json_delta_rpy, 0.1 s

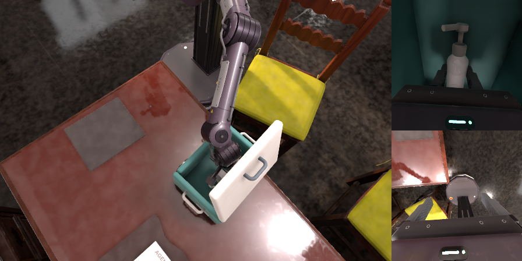R 371 56 370, 0 0 -100, 0 -100 0, 110. L 434 696 45, -8 9 -99, 13 -99 -11, 41. Camera 684 771 997, -26 -26 -93, -77 64 3

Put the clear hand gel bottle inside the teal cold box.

{"right": {"position": {"x": 0.3, "y": 0.7, "z": -0.2}}, "left": {"position": {"x": 0.1, "y": 0.6, "z": -0.5}, "grip": 0.51}}
